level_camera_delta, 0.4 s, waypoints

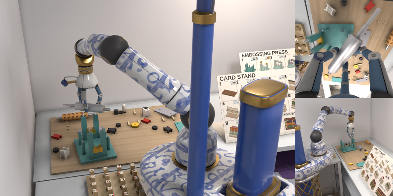R -255 740 1501, 0 100 -6, 20 6 98, 46, tips 0 -22 151, 28 23 150, -27 21 150. Base. Camera 935, 0 43 91, 100 1 0

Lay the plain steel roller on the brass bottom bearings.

R514498478504561499485t500518494i496489498m501490499
